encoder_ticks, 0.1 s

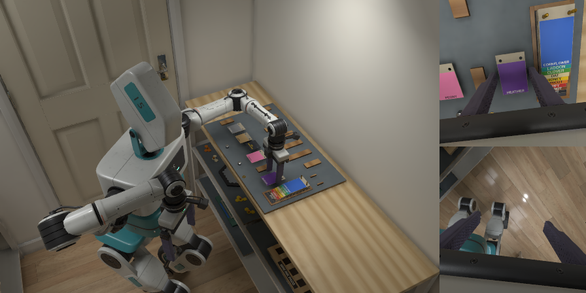R joints -10 134 46 119 -38 91 -128, 297 -225 249, 0 0 -100, 0 -100 0, 128. L joints 80 64 -71 107 88 -100 90, 433 331 43, 0 0 -100, 74 -67 0, 65. Torso joints 243. Base. Camera 726 -838 1308, -31 67 -68, 92 39 -3
1934,3575,2576,3400,1618,3079,592,128,2957,2780,1237,3266,3055,905,3068,65,243,0,0,2048

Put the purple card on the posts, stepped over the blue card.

1934,3575,2575,3400,1618,3079,592,128,2943,2782,1232,3267,3044,920,3065,65,243,0,0,2048
